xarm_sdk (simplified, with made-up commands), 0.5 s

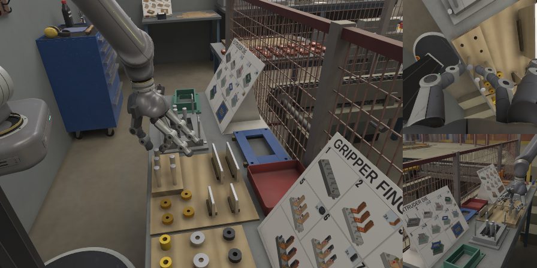R 441 -52 974, 4 -4 -100, 74 -68 5, 22, tips 0 -23 176, 30 125 157, 0 22 178, -30 125 157. Base. Camera 340 -745 1427, 29 80 -53, 93 -36 -4
arm.set_servo_cartesian([440.7, -51.8, 973.6, 176.9, 0.0, 47.4])
arm.set_gripper_position(121)
arm.move_thumb(0.0, -23.4, 175.8)
arm.move_index(30.3, 124.6, 157.1)
arm.move_middle(0.0, 21.6, 178.3)
arm.move_ring(-30.3, 124.6, 156.8)
base.move(0.0, 0.0, 0.0)

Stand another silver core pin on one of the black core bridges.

arm.set_servo_cartesian([441.1, -51.7, 960.3, 177.0, 0.1, 47.3])
arm.set_gripper_position(120)
arm.move_thumb(0.0, -22.8, 175.8)
arm.move_index(30.3, 124.7, 157.4)
arm.move_middle(0.0, 21.0, 178.2)
arm.move_ring(-30.3, 123.7, 157.2)
base.move(0.1, 0.0, 0.0)
